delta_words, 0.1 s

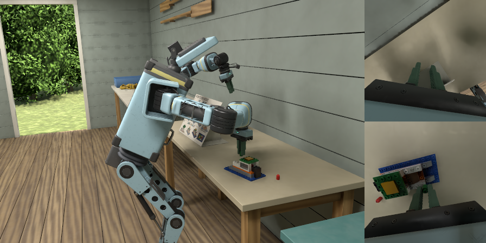R 273 528 1509, -1 100 0, -54 0 84, 14. L 301 290 2011, 31 95 1, -44 15 -88, 24. Base. Camera 615, -1 23 97, 100 4 0

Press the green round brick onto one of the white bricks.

R right 5 down 7 near 6 tipaway 0 close 14 L right 0 B500500500
